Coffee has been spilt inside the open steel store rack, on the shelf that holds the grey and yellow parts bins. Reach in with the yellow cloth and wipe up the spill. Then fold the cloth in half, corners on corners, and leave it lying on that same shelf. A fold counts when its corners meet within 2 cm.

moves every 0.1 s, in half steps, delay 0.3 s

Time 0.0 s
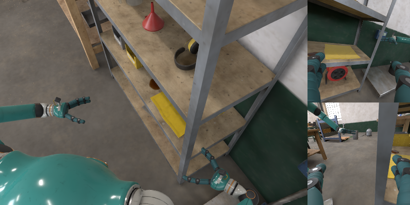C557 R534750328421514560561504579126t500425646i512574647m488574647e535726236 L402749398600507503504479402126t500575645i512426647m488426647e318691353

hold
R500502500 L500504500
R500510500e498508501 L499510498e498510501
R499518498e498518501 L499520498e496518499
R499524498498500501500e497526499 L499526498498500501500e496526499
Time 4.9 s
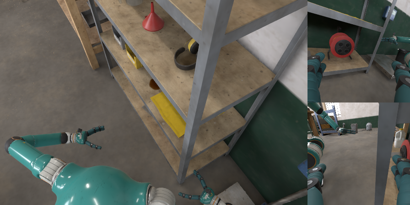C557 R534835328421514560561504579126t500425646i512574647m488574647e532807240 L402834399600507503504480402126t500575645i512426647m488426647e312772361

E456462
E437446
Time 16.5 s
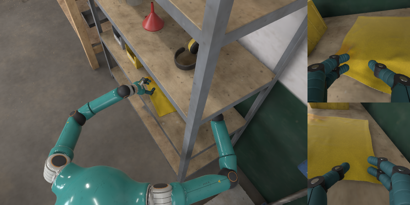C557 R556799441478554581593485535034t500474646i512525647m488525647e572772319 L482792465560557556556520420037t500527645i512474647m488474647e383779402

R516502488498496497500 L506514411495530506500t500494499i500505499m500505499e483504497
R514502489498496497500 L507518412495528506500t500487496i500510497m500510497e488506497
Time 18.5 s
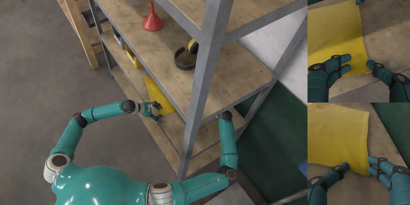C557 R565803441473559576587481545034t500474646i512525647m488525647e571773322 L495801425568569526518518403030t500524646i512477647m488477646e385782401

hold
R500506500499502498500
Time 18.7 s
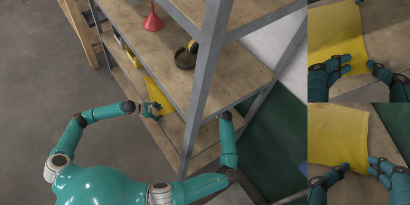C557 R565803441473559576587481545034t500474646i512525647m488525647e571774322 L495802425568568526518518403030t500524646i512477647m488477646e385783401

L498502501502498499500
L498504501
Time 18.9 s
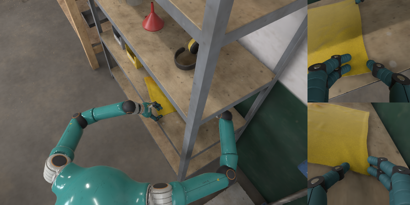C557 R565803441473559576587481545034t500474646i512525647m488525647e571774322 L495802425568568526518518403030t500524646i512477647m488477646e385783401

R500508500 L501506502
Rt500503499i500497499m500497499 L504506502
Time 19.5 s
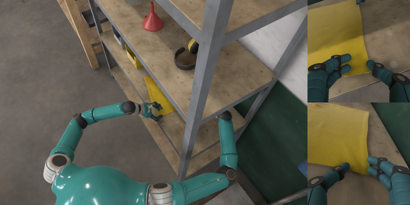C557 R565804441474559576588481544033t500474645i512525647m488524647e571774322 L495802425569568527519519404029t500524646i512477647m488477646e385783401

R494506499502494493500t500509498i500492499m500490498 L501506502507506502500t500483494i500513496m500514496
R494508499501494492500t500506499i500494499m500491498 L502506499507508502500i500511497m500512497
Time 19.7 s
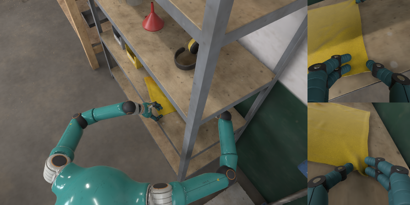C557 R564804441474559577586479546017t500484642i512517644m488518645e571774322 L496802425569568527518519404028t500522645i512478647m488477646e385783401

R496508501501492492500t500505499i500495499m500492498 L502506499507508502500t500491497i500509497m500511497
R494508499502492489500t500505498i500495499m500492498 L502506499508508504500i500506499m500509498
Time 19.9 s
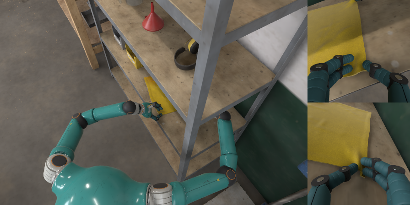C557 R564804441475559577585475547004t500491640i512510642m488513643e571774322 L496803426569568527517521404013t500513642i512484645m488482645e385783401

R494510499503490488500t500505499m500492499 L502506499509510506500t500495499i500505499m500509498
R494510499503488488500t500506498m500491498 L503506500509512506500t500495499i500504500m500509498
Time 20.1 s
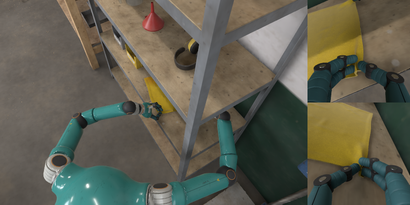C557 R563804441475559577583473548000t500494640i512508642m488511643e571774322 L496803426569568527514524404001t500507640i512490643m488487644e385783401

R494510499502488486500i500497500 L503506500512514506500t500494498i500504499m500509497
R496510501503490488500t500507497i500496499m500490497 L501508502512512506500t500493498i500504499m500510497
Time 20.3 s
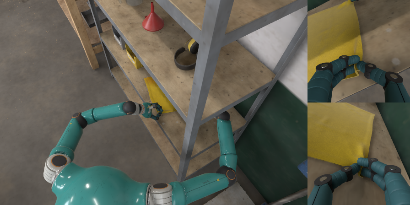C557 R563804441475559577580468551000t500495640i512505642m488510643e571774322 L496803426568568527510528405000t500505640i512494642m488488644e385782401

L501506502507508502500t500493497i500504499
Rt500507497i500496499m500490497 L501506502t500493497i500504499m500511497
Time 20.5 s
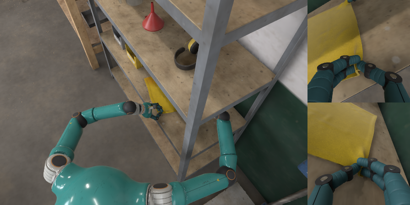C557 R563804441474559577576463554000t500495641i512505642m488510644e571774322 L496803426568568527505532405000t500505640i512495643m488489644e385782402

R498510501i500496499 Lt500492496i500505498
Rt500508497m500489497 Lm500512496
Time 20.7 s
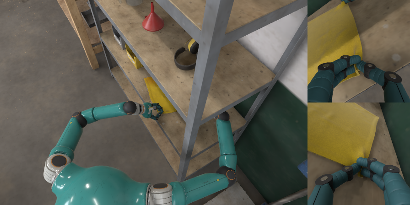C557 R562804441474559577572459555000t500495641i512504642m488509644e571774322 L496803426568568527501536407000t500504641i512496643m488489644e385781402

Ri500495498 Li500505498
hold
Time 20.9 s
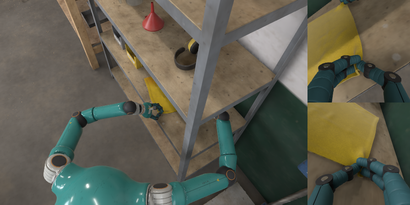C557 R562804441474559577572459555000t500495641i512504643m488509644e571774322 L496803426569568527500537407000t500504641i512496643m488489645e385781402

Rt500509496m500488496
Ri500495498
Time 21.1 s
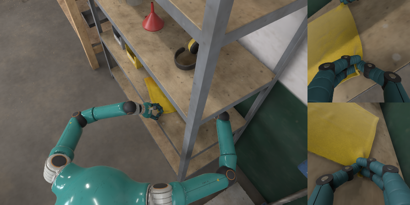C557 R562804441474558577572459555000t500495641i512503643m488509645e571775322 L496803426569568527500537407000t500504641i512496643m488489645e385781402

R499508498497500502500 L502504499
R498502494495502504500i500494498 L505500496497498500500
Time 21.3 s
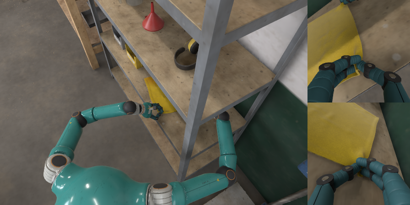C557 R562804441474558577572459555000t500495642i512503643m488509645e571775322 L496803426569568527500537407000t500504641i512497643m488489645e385781402

R499492486496506508500t500510495m500487495 L507488490494496499500
R503476473496510511500 L512474479492494499500t500491496
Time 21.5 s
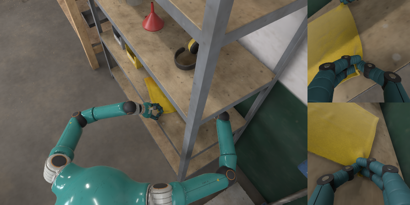C557 R562804441474558577572459555000t500495642i512503643m488509645e571775322 L496803426569568527500537407000t500504641i512497643m488489645e385781402

R510462460500510510500i500494497 L515462467492494496500t500493498i500503499m500510497
R515456449503508508500m500487495 L518456454496498495500t500498500i500499501m500506498
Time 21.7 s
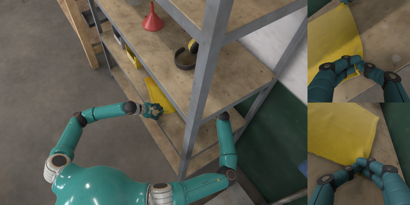C557 R562804440474559576574461555000t500495642i512503643m488509645e571774322 L497803425568568527501536407000t500504641i512497643m488489645e385781402

R519454441506506505500 L520454446501502494500t500500501i500498501m500505498
R522454439508504504500 L522454442501502494500t500499500i500500501m500506498
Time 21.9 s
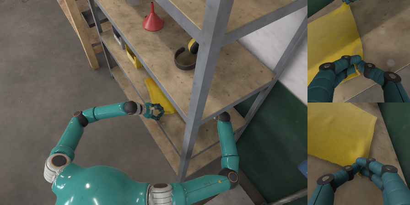C557 R563801437475559577577465552000t500495642i512503643m488508646e573772319 L498799423568568526504533406000t500504641i512497643m488489645e387780402

R520456440510502503500t500511495 L520456443501502494500
R518458444508502501500i500494497 L520460446502504493500i500501500e523484501
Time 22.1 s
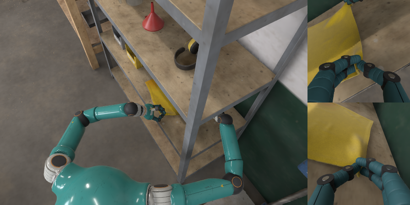C557 R564797433476558578579466550000t500495642i512503643m488508646e575768313 L500796419569567526505532405000t500505642i512496644m488489646e389779402

R517460445507504502500e503478440 L518460447502504493500t500498499
R517460443507504502500i500493497m500487494e500512436 L520460446501504494500t500497499i500501499m500506498
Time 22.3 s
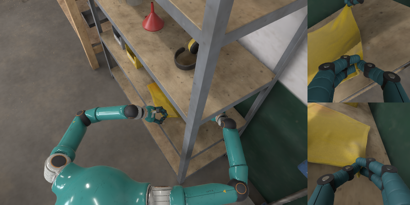C557 R567792426477555580581465547000t500495642i512502643m488508646e577762305 L502790412571566526505532405000t500505643i512495644m488489646e392778402

R522462439507504502500t500511494e497530435 L521460445501504494500
R522458436510504503500e494536438 L522458442502502493500
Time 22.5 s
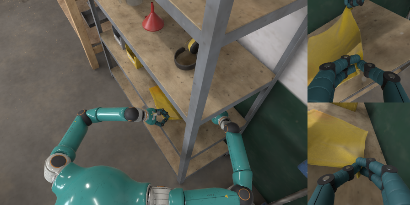C557 R569786419477552583582464545000t500495643i512502643m488508646e578756297 L505785405574563525504533406000t500505643i512495645m488489646e394777402

R524460435510504503500e490544443 L522460439502502493500
R526460434510504503500m500486494 L522462439502504493500
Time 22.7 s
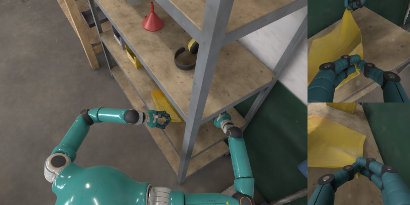C557 R571782412478549584583463542000t500496643i512502643m488508646e578757290 L507780399575561524503533406000t500505643i512495644m488490646e397776402

R524460438508504501500 L520462440502504493500
R520468446508504501500 L518468447502504493500
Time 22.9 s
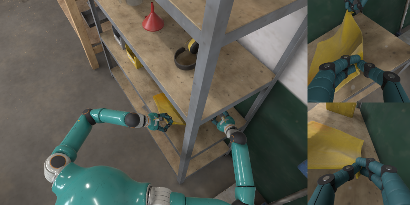C557 R574777405479546586584463540000t500496643i512502644m488508646e578761283 L509776393577559524504534406000t500505643i512495644m488490646e401774402

R517474455506504501500 L515474457501502494500m500506498
R510482470503502500500 L510482473500502497500
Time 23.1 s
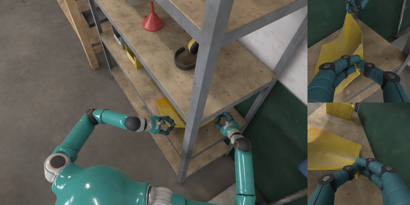C557 R577772398480543588585462537000t500496643i512502644m488508646e576766277 L512771386579557524503535406000t500505643i512495644m488490646e406773401

R505490484503500500500 L505488484500502497500
R502496493
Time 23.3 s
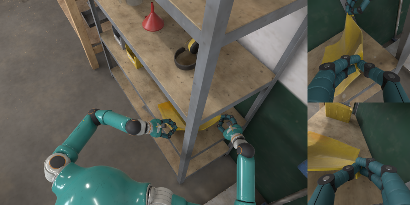C557 R579769392482540590586461534000t500495643i512502644m488508646e575770272 L514768380580555523503535407000t500505643i512495644m488490646e410771400

hold
L500500500
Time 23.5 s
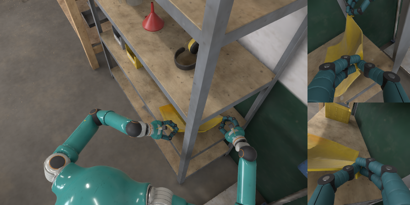C557 R580767390482539590586461534000t500495643i512502644m488508646e574771270 L515766378581554523503536407000t500505643i512495644m488490646e413770400

hold
hold
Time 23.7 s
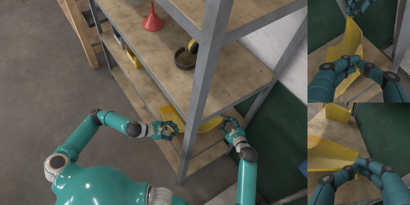C557 R580767389482538591586461533000t500495643i512502644m488508646e573772269 L515766377581553523503535407000t500505643i512495644m488490646e413770399

hold
hold
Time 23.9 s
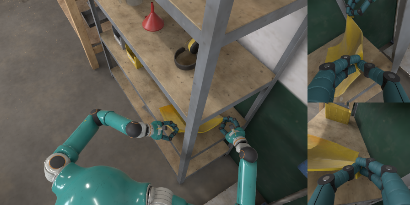C557 R580767389482538591586461533000t500495643i512502644m488508646e573772269 L515766377581553523503535407000t500505643i512495644m488490646e413770399

hold
R498504511497500500500 L497504510498498501500
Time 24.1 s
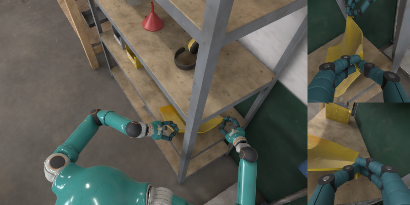C557 R580767389482538591586461534000t500495643i512502644m488508646e573772269 L515766377581553523503535407000t500505643i512495644m488490646e413770399

R493508525 L492508523496496501500
R488514544494498499500 L487516540491494502500e472508509
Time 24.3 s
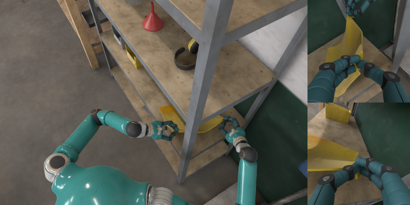C557 R580767389482538591586461534000t500495643i512502644m488508646e573772269 L515766377581553523503535407000t500505643i512495644m488490646e413770399

R484520559492498499500 L484520552488492501500
R482524566490498497500 L482522560487490502500
